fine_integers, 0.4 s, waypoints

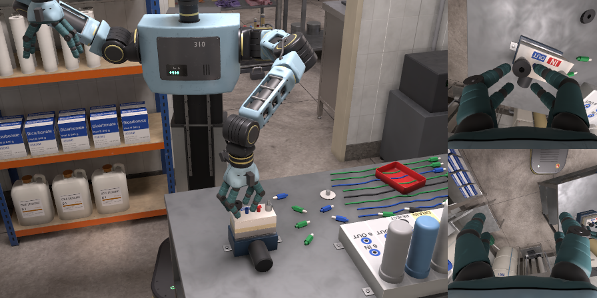R 363 -331 489, 0 0 -100, 0 100 0, 112, tips 19 -66 131, 19 66 131, -19 66 131, -19 -66 131. L 585 164 148, 0 0 -100, -56 83 0, 34, tips 18 25 131, 19 -26 131, -19 -23 131, -19 23 131. Base. Camera 1599 171 908, -86 -4 -50, -3 100 -2
36284,-33097,48949,-2,-31397,-7,11170,1858,-6587,13115,1857,6572,13121,-1857,6571,13121,-1857,-6572,13120,58460,16441,14810,9114,-30057,15,3427,1807,2488,13076,1857,-2559,13097,-1857,-2273,13080,-1857,2264,13064,0,0,0

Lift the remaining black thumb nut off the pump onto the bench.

36291,-33150,48937,-1,-31409,5,11170,1858,-6583,13116,1857,6567,13122,-1857,6567,13122,-1857,-6567,13122,58709,15437,14794,430,-31389,-3,3355,1805,2534,13056,1857,-2504,13091,-1857,-2515,13078,-1857,2407,13094,-23,-7,0
